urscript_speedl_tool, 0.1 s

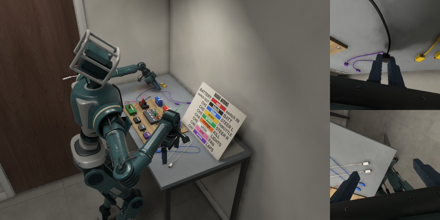R 23 903 945, -1 100 0, -48 0 -88, 110. L -59 1068 1852, 60 78 -15, 30 -4 95, 13. Base. Camera 1109, 0 57 82, 100 1 0

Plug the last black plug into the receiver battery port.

speedl(in_tool([0.000, 0.000, 0.000, 0.00, 0.00, 0.00]), a=5) # right
rq_move(0) # right
speedl(in_tool([-0.079, -0.040, -0.113, 0.24, -0.06, 1.22]), a=5) # left
rq_move(255) # left
set_base([0.000, 0.000, 0.00])
